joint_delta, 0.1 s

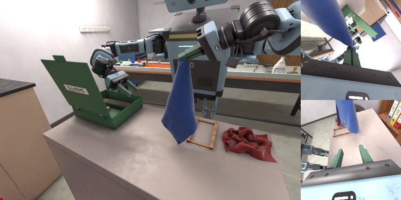R joints 109 68 -93 107 142 -52 -75, 468 -200 178, 0 86 -51, 100 0 0, 49. L joints 118 47 -79 110 129 -45 92, 470 30 340, 1 -90 -44, 63 -34 70, 2. Torso joints 418. Base. Camera 943 169 420, -78 -45 -44, -48 88 -5

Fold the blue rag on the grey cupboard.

L561476470488460453559501 B500500500
